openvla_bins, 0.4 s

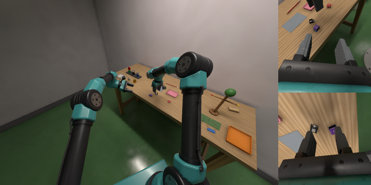R 168 -24 894, 0 76 64, -82 37 -43, 44. L -67 -38 845, 95 26 19, -15 87 -47, 54. Camera 660, 0 -76 -65

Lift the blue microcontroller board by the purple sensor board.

100 137 151 129 92 99 121 147 107 171 79 114 41 146
